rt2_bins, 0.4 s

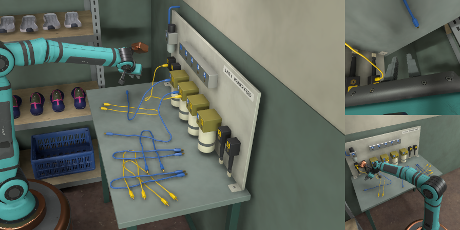R 732 275 124, 39 57 -72, -83 56 -1, 22. Camera 278 -1407 983, 31 79 -53, 93 -35 2

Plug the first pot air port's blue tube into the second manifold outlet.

0 110 145 95 127 128 176 203
